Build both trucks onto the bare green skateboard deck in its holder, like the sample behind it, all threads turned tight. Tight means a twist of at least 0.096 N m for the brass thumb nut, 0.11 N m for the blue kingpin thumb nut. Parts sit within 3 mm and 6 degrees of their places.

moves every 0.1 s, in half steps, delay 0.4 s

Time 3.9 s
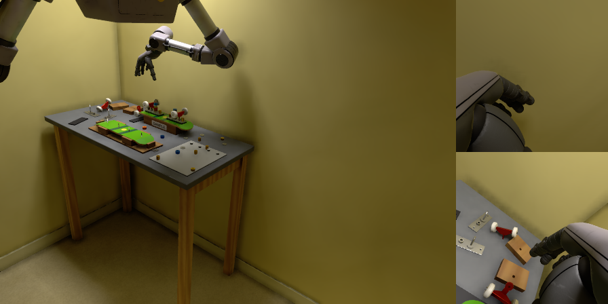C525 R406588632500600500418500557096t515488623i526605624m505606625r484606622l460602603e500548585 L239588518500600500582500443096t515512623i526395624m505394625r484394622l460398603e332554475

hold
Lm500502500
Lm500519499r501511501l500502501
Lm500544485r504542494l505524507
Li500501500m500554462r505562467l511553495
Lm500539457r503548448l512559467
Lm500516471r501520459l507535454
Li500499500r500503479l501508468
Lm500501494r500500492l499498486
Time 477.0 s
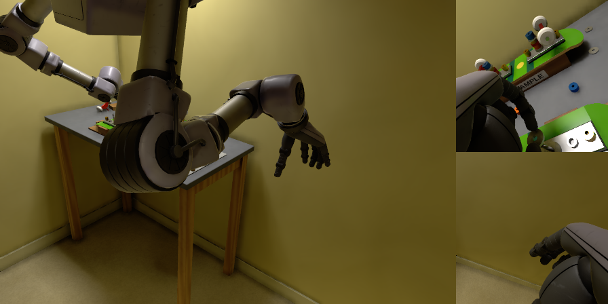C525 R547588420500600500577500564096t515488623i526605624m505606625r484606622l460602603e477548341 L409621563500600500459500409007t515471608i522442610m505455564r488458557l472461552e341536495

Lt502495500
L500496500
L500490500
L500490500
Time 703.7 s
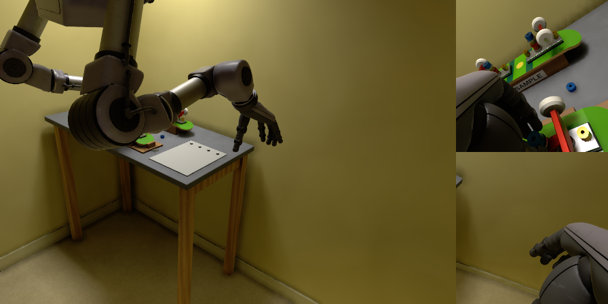C525 R523588450500600500576500565096t515488623i526605624m505606625r484606622l460602603e454548370 L409620560500600500460500408014t515467625i522438626m505439626r489460566l473463560e348554477

Lt501486496i499507498m500507497
L498500501t502486496i499508498m500508497r500500497l500500497
Lr500500497
Lm500507497l500500498
L500502500t501486495r500500497l500500498
hold
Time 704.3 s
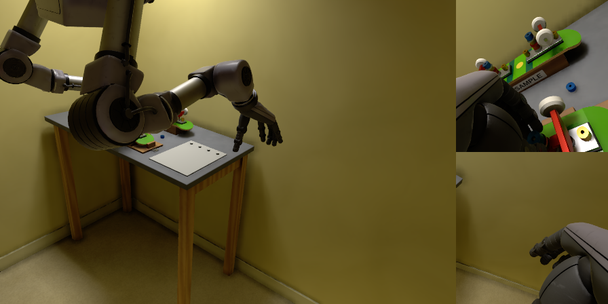C525 R523588450500600500576500565096t515488623i526605624m505606625r484606622l460602603e454548370 L409620560500600500460500408011t515466624i522439625m505440625r489460563l473462557e348554477

Lr500499497l500499498
hold
hold
L500500500t501483494i499509497m500508497r500498499l500499499
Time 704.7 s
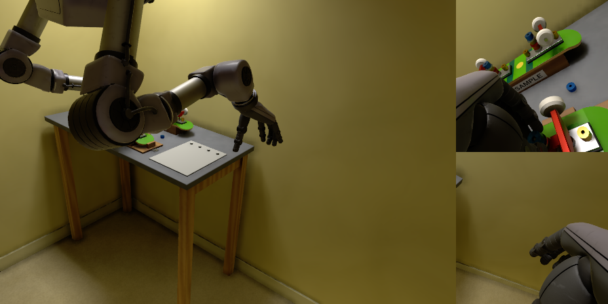C525 R523588450500600500576500565096t515488623i526605624m505606625r484606622l460602603e454548370 L409620560500600500460500408010t515466624i522440626m505441625r489460560l473462555e348554478

L502500499t503474489i499514494m500512494
Lt503471487i499515494m500514493l500499499
Lt504470487i499515494m500515493l500499499
Li499515494
hold
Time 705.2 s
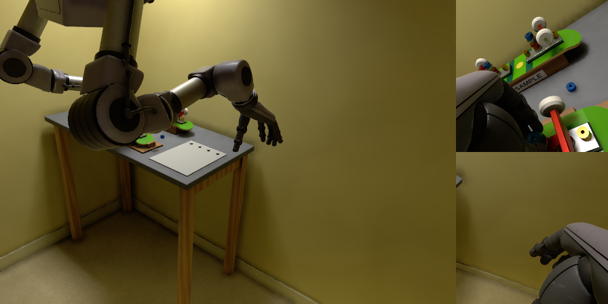C525 R523588450500600500576500565096t515488623i526605624m505606625r484606622l460602603e454548370 L409620560500600500460500408010t515465624i522440625m505441625r488458556l473461552e348554477

L500502500
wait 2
L502502499500502500500
L502502499500510500500
L500502500500518500500
L500502500500522500500
L500502500500522500500
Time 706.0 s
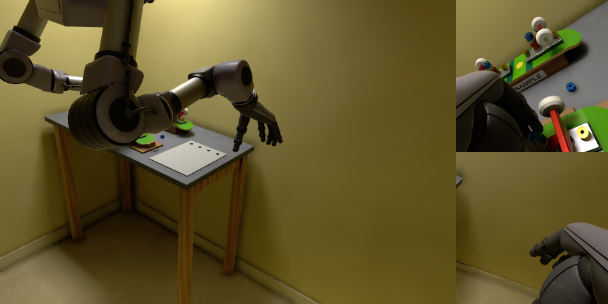C525 R523588450500600500576500565096t515488623i526605624m505606625r484606622l460602603e454548370 L409620560500600500460500408009t515465624i522441625m505441625r488457556l472460551e348554477

L502502499500522500500
L502502499500524500500
L502502499500524500500
L500502500500524500500
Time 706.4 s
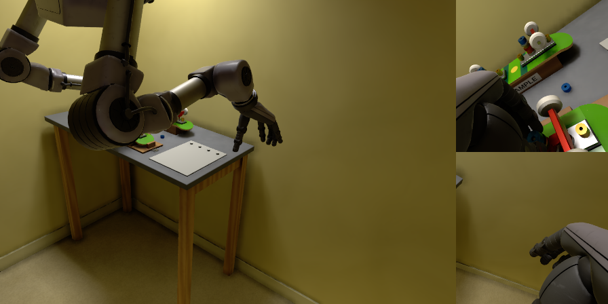C525 R523588450500600500576500565096t515488623i526605624m505606625r484606622l460602603e454548370 L409620560500600500451500413009t515465624i522441625m505442625r488457556l472460551e345553479

L500504500499524498500
L500504500499524498500
L502502499500524500500
L502502499500522500500
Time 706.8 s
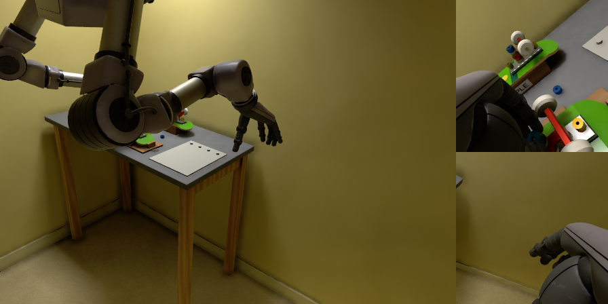C525 R523588450500600500576500565096t515488623i526605624m505606625r484606622l460602603e454548370 L409620560500600500438500422009t515465624i522441625m505442625r488457556l472460551e341552483

hold
hold
hold
L502504499500508500500
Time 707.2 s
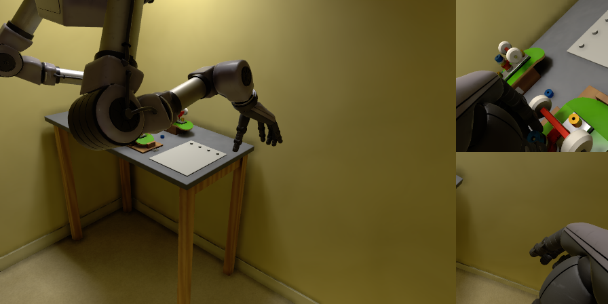C525 R523588450500600500576500565096t515488623i526605624m505606625r484606622l460602603e454548370 L409620560500600500426500433008t515465624i522441625m505442625r488457556l472460551e336551488

L502504499500516500500
L500502500500520500500
L500502500498520501500
L502504499498522501500
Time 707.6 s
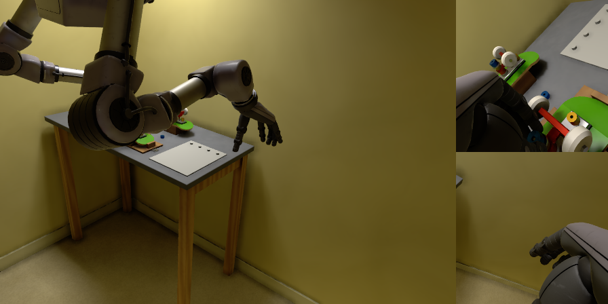C525 R523588450500600500576500565096t515488623i526605624m505606625r484606622l460602603e454548370 L409620560500600500422500437008t516465624i522441625m505442625r488457556l472460551e334551490

L502504499500520500500
L499504498500520500500
L499504498500518500500
L500504500500512500500
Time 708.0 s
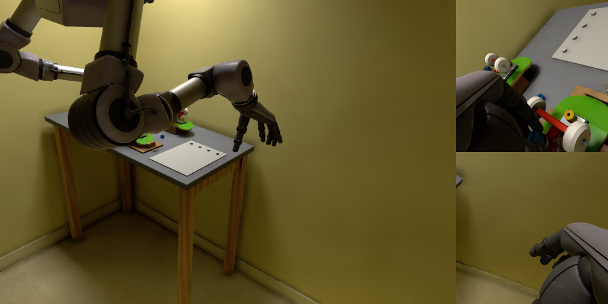C525 R523588450500600500576500565096t515488623i526605624m505606625r484606622l460602603e454548370 L409620560500600500415500447008t516465624i522441625m505442625r488457556l472460551e331550495

hold
Lt502470486m500513493
hold
hold
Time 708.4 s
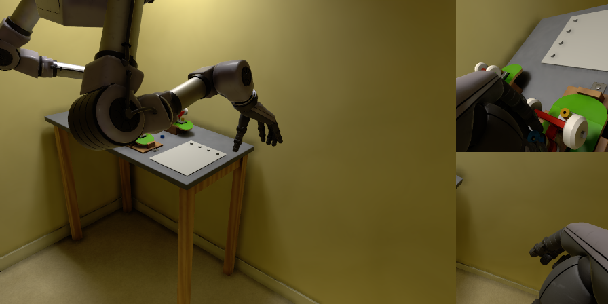C525 R523588450500600500576500565096t515488623i526605624m505606625r484606622l460602603e454548370 L409620560500600501409500459008t516465624i522441625m505442625r488457556l472460551e328548500

hold
L502504499498508501500
L500504500498516501500
L500504500500520500500
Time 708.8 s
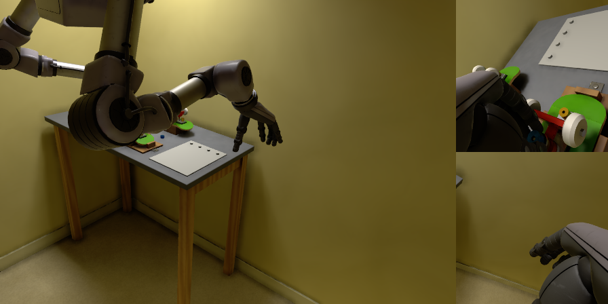C525 R523588450500600500576500565096t515488623i526605624m505606625r484606622l460602603e454548370 L409621560500600501408500461008t515465624i522441625m505442625r488457556l472460551e328548501

L500504500500520500500
L500504500500520500500
L500504500500520500500
L500504500499520498500
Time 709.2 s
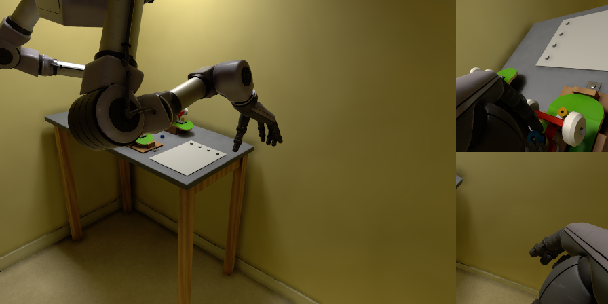C525 R523588450500600500576500565096t515488623i526605624m505606625r484606622l460602603e454548370 L409621560500600500406500466008t515465624i522441625m505442625r488457556l472460551e327548503

L500504500499520498500
hold
hold
L500504497498502501500
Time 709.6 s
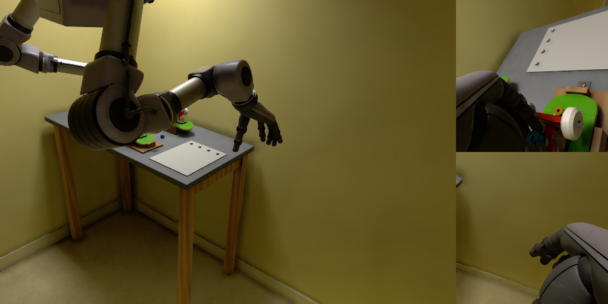C525 R523588450500600500576500565096t515488623i526605624m505606625r484606622l460602603e454548370 L409621560500600501402500479008t515465624i522441625m505442625r488457556l472460551e325546509

hold
hold
hold
hold
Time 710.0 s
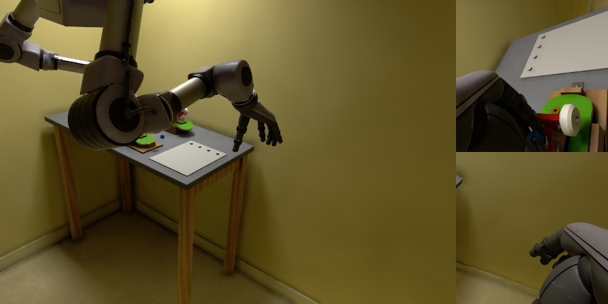C525 R523588450500600500576500565096t515488623i526605624m505606625r484606622l460602603e454548370 L409621560501600500401501488008t515465624i522441625m505442625r488457556l472460551e324545513

hold
hold
L500500500
hold
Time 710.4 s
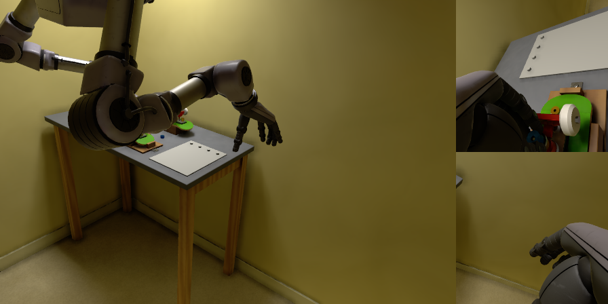C525 R523588450500600500576500565096t515488623i526605624m505606625r484606622l460602603e454548370 L409621560500600500401500489008t515465624i522441625m505442625r488457556l472460551e324545513

hold
hold
L502502499t502482494i499509497m500508497
L499504498500492500500t500497499i500502499m500502499
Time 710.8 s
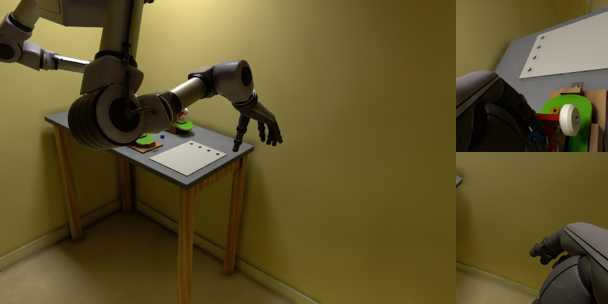C525 R523588450500600500576500565096t515488623i526605624m505606625r484606622l460602603e454548370 L409620560500600500401500489008t515465624i522441625m505442625r488457556l472460551e324545513

L500504497500460500500t500501500i500499500m500499500
L500502497501426502500
L500500497501404502500i500499500m500499500
L502500499500400500500t500500499
L500498500500400500500t500503499i500497499m500497499
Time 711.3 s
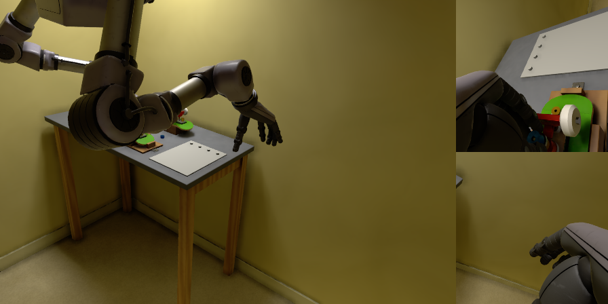C525 R523588450500600500576500565096t515488623i526605624m505606625r484606622l460602603e454548370 L409620560500600500401500485011t515466624i522440625m505441625r488457556l472460551e324546513

L503498500501406502500t501504500i500496500
L503498500503438500500t500503500i500498500m500498499
Lm500499500r500501501l500501501
Lr500501505l500501504
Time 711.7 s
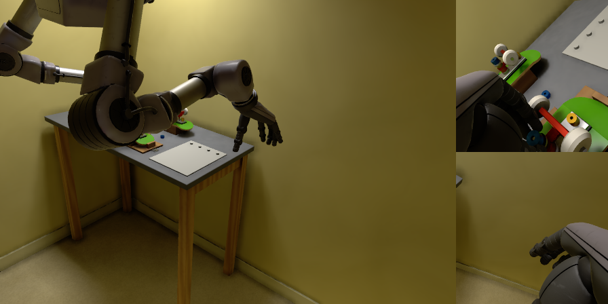C525 R523588450500600500576500565096t515488623i526605624m505606625r484606622l460602603e454548371 L409620560500600499431500428015t514467624i522438625m505438626r488457556l472460551e335551490

Lr500502506l500501504
Lt501500501r500502508l500502507
Lt501497501i500504501m500504501
Li500504500r500500503
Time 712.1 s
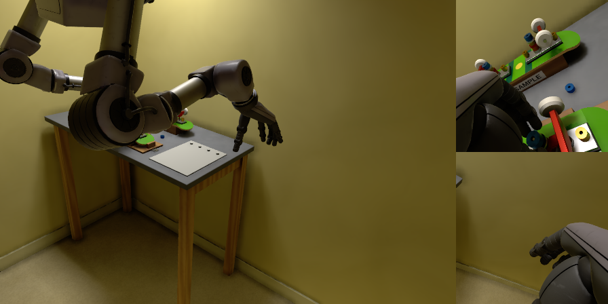C525 R523588450500600500576500565096t515488623i526605624m505606625r484606622l460602603e454548371 L409620560500600500460500408020t515471624i522435625m505435625r488458557l472461552e348554477

L500500500498502501500t500495500i500505500m500505500
L500500500498510501500t500495500i500502500m500506500
L497500500500550500500t500499500m500501500
L496502498500594500500t501493498i500504499m500503498r500500499l500500499
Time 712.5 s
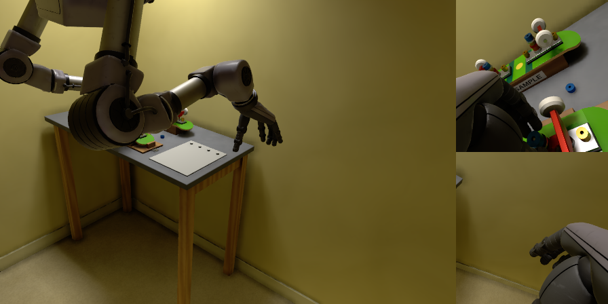C525 R523588450500600500576500565096t515488623i526605624m505606625r484606622l460602603e454548370 L409620560500600500460500408016t515469625i522438626m505438626r489460566l473463560e349554477

L496500501500618500500t501488495i499507497m500506496r500500497l500500497
L499500498500622500500t501484494i499510496m500509496
L499500498499622498500m500508497r500500497l500500497
L499500498497622500500m500507497r500500497
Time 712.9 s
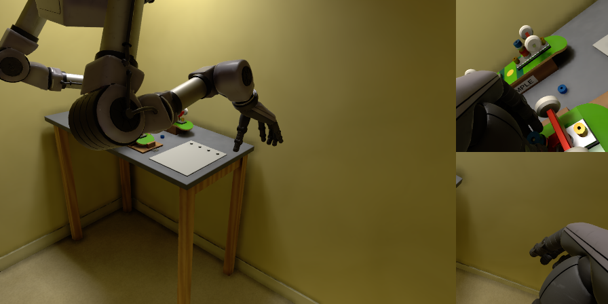C525 R523588450500600500576500565096t515488623i526605624m505606625r484606622l460602603e454548370 L409620560500600500440500420013t515467625i522439626m505439626r489460566l473463560e345553480

L498498501497626500500t498485495r500500497l500500498
L500498503497628500500t496486495r500500497l500500498
L500498503497624500500
L500500497500500500500r500499497l500499498
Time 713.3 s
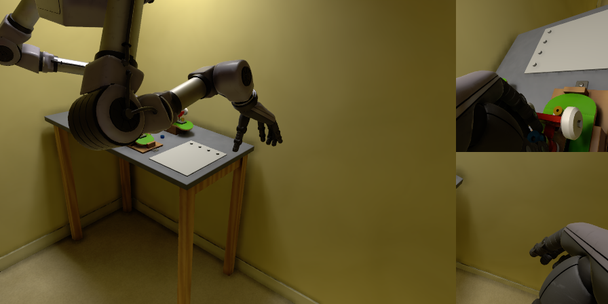C525 R523588450500600500576500565096t515488623i526605624m505606625r484606622l460602603e454548370 L409620560499600501400499491009t518465624i522440625m505441625r489460562l473463556e325547509

hold
hold
Li500506498m500509496r500499499l500499499
L501500502
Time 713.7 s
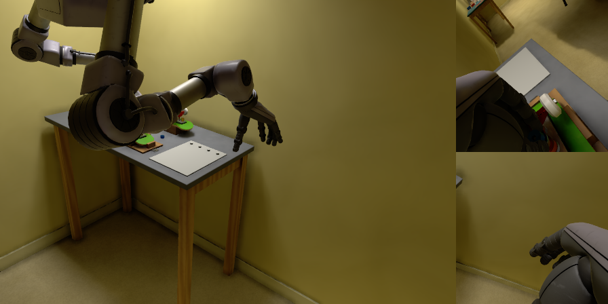C525 R523588450500600500576500565096t515488623i526605624m505606625r484606622l460602603e454548371 L409620561500600501426499567009t518465624i522440625m505441625r489460559l473463554e329547533

Lt500486495r500499499l500499499
Lt500493498i500503499m500504498
L501500502500498500500t500501500i500500499m500500501r500501501l500501501
L501500502500470500500i500499500m500499500r500501501l500501501
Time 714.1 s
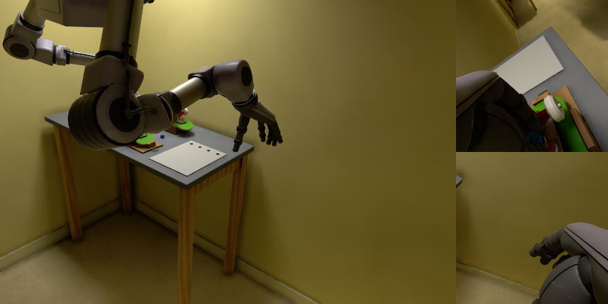C525 R523588450500600500576500565096t515488623i526605624m505606625r484606622l460602603e454548370 L408620560500600501411499545010t515465624i521442625m505439625r488458556l473461552e326545530

L502500503500428500500
L502500503500398500500t500500499i500499500m500499499
L504500502499386498500t500501500i500499500m500498500
L504500502500384497500t500502500i500499500
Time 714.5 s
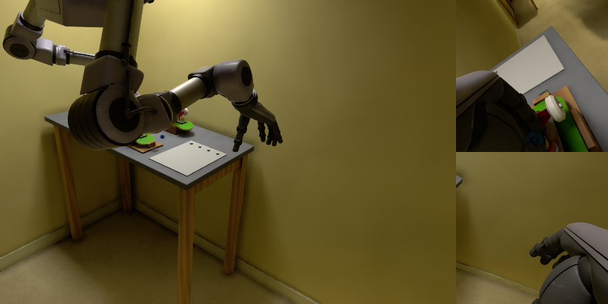C525 R523588450500600500576500565096t515488623i526605624m505606625r484606622l460602603e454548370 L408620560499600501410499543012t515467624i522440624m505439626r488458557l473461552e326545530

L502500499502382499500i500499500m500498500
L503500498503382500500
L503500500501384502500
L503500500503412500500r500501503l500500502
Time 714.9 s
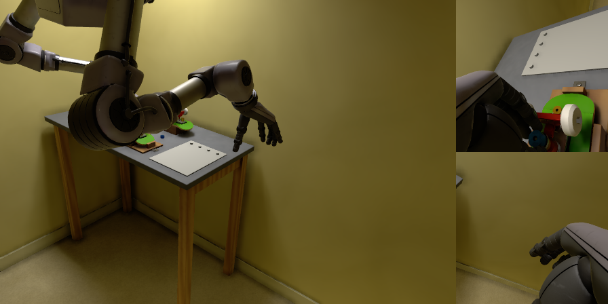C525 R523588450500600500576500565096t515488623i526605624m505606625r484606622l460602603e454548370 L409620561499600499403499475016t514469624i522438625m505437625r488459557l473462553e325546512

L502500499503456500500
L500500500
hold
Lt501501500i500499500r500500502l500501502
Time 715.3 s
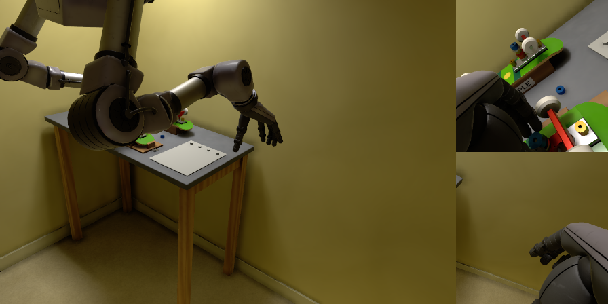C525 R523588450500600500576500565096t515488623i526605624m505606625r484606622l460602603e454548371 L409620561500600499456500410019t514470624i522437625m505436625r488459558l473462553e347554479

Li500502500m500503500r500500506l500501505
Li500503500m500504500r500500506
L500502500i500503500m500504500
Li500504500m500505500
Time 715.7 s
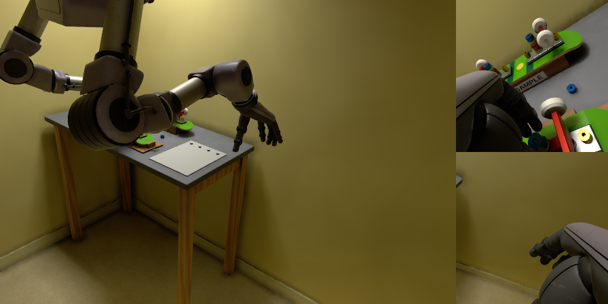C525 R523588450500600500576500565096t515488623i526605624m505606625r484606622l460602603e454548371 L409620561500600500461500408019t515470624i522437625m505436625r489460560l473462555e349554478

Lt500501500m500505500
Li500504500m500505500
Lt500500501i500499500m500501499
Lt500495499i500501499m500502498r500500499
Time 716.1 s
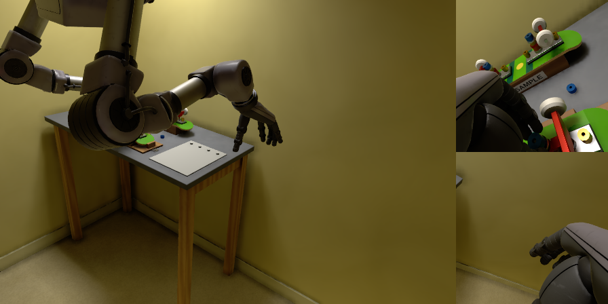C525 R523588450500600500576500565096t515488623i526605624m505606625r484606622l460602603e454548370 L409620561500600500460500408016t515471624i522441625m505440625r489460566l473462559e349554478

Lt500493498i500502499r500500497l500500497
Lm500503499
Lt500494499m500504499r500500497
Lt501493499i500503499m500505498r500500497l500500498
Lt501492498i500504499r500500497l500500498
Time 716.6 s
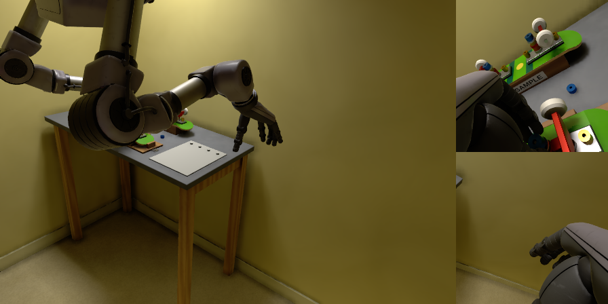C525 R523588450500600500576500565096t515488623i526605624m505606625r484606622l460602603e454548370 L409620561500600500460500408014t515471624i521442625m505442625r489460566l473462559e349554478

Lt501491498i500505499m500506498r500500497l500500498
Lr500499497l500499498
Ll500499498
hold
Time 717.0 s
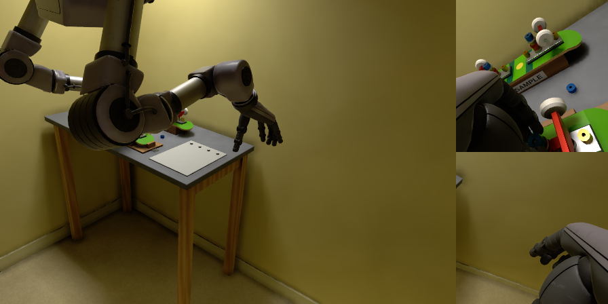C525 R523588450500600500576500565096t515488623i526605624m505606625r484606622l460602603e454548370 L409620561500600500460500408012t515470624i521443625m505443625r489460562l473462556e349554478

Lr500499498l500499498
Lm500505498
Lt500496499i500502499m500502499r500500499l500500499
L500500500500498500500t500501500i500499500m500500499r500501501l500501501
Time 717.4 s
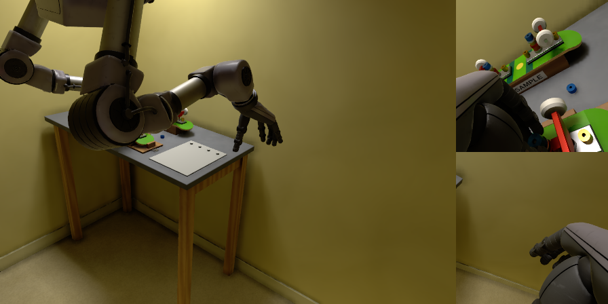C525 R523588450500600500576500565096t515488623i526605624m505606625r484606622l460602603e454548370 L409620561500600500460500408011t515469624i521443625m505443625r488458557l473461552e349554478

L499500498m500499500
L498500497498500501500i500499500
Lt500501500i500499500m500499500r500500501
L498500497t500502500i500499500m500499500
Lt500503500i500497500m500497500
Lt500501500
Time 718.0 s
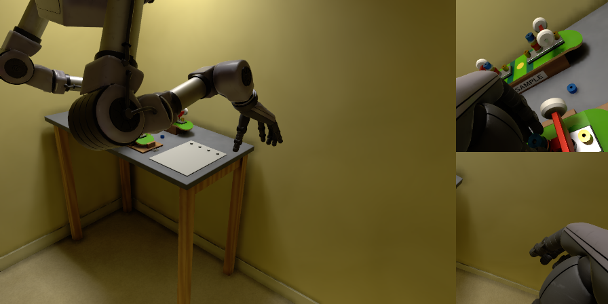C525 R523588450500600500576500565096t515488623i526605624m505606625r484606622l460602603e454548370 L409620561500600500461500408014t515471624i521442625m505442625r488459557l473462552e349554477

L500500500t500499500i500499500m500500499r500500502l500500502
Lt500495500m500505500r500501508l500501507
Lt500494500m500505500
Lt500495500m500500499
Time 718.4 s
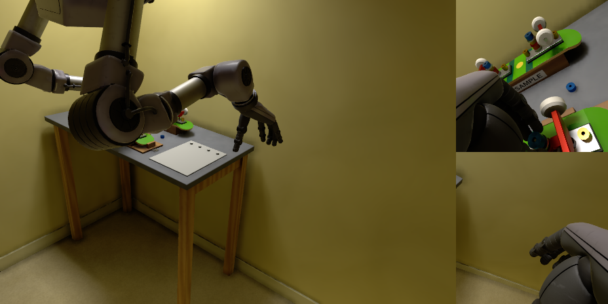C525 R523588450500600500576500565096t515488623i526605624m505606625r484606622l460602603e454548370 L409620560500600500461500408018t515472624i522439625m505439626r488459558l473462552e349554477

Lt499500500m500502499
Lt500495498i500503499m500505498
Lt501491497i500505498m500508497r500500497l500500497
Lt501493498i500504499m500506498
